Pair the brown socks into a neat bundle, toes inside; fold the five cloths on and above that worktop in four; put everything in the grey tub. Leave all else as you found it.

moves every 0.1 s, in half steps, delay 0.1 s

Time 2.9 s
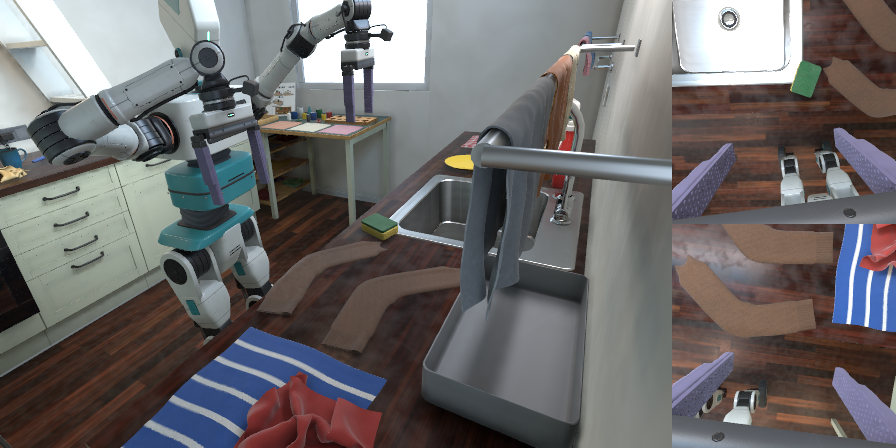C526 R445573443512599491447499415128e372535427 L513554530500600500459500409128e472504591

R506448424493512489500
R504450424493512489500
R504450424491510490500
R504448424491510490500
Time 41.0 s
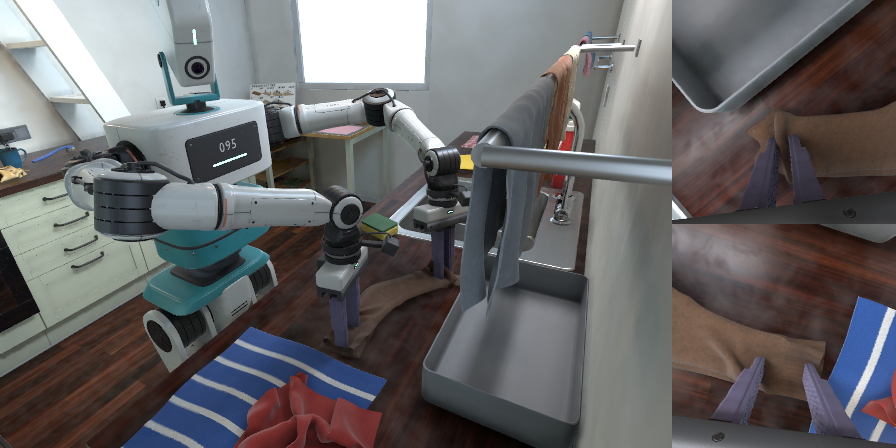C526 R497632396500600500460500408050e432545364 L555632441503599485412495453014e527547520

L502506501502500499493
L501506502502500499493
hold
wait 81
L501498502
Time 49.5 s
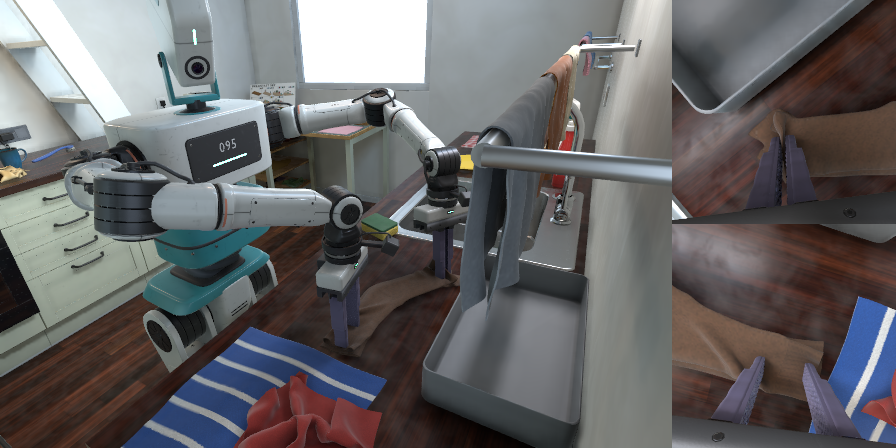C526 R497632396500600500460500408050e432545364 L555632441503599486412496453006e527547519

L499488502
L496478499500500500500
L493470498
L491468496
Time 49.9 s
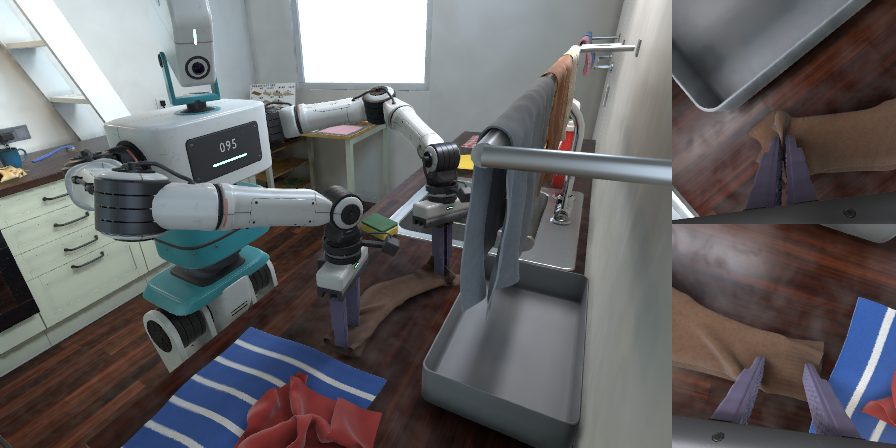C526 R497632396500600500460500408050e432545364 L554628441503599486412496453006e527545520

L486470494502502499500
L477474492506506500500
L472476489508510500500
L468480488510510499500
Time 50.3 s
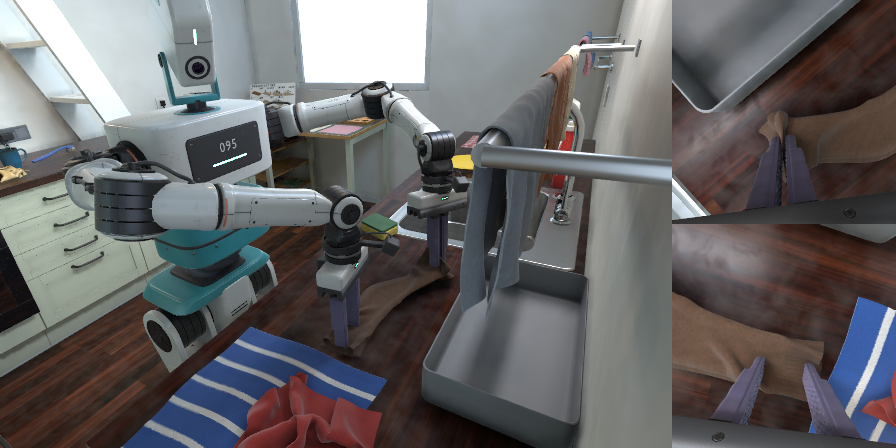C526 R497632396500600500460500408050e432545364 L550622440502599488410497456006e526542519

L463486487511510501500
L463494487508508500500
L465502487504504501500
L466510489502502501500e496492487
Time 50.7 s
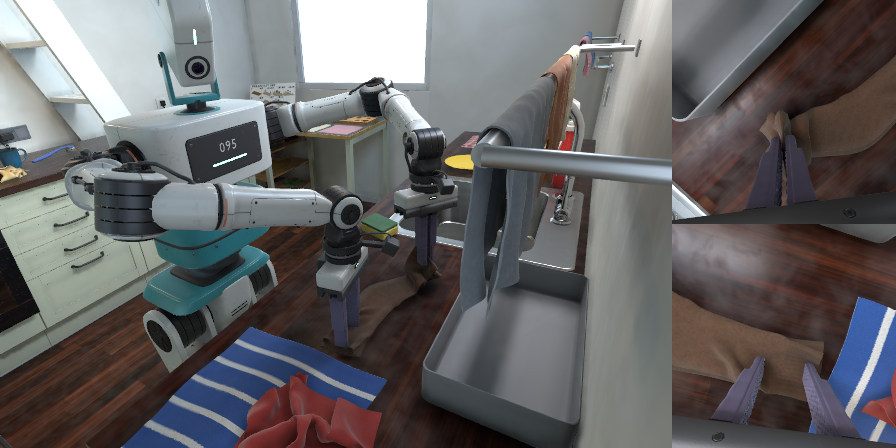C526 R497632396500600500460500408050e432545364 L543620437502600494408500461006e525539513

L466516489
L466520489
L470522490
L477524492
